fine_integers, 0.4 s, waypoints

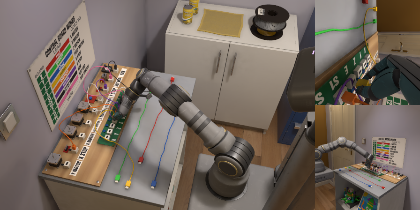R 555 -211 914, 65 2 -76, -3 100 0, 6, tips 13 27 105, 13 52 106, 6 38 55. Base. Camera 161 612 1960, 16 -66 -74, -97 -24 0
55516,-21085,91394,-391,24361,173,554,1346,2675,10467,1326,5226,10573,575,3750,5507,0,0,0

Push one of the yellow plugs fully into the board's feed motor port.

55516,-21085,90994,-448,24318,595,0,1438,3235,10335,1420,4561,10393,574,3752,5522,2,81,0
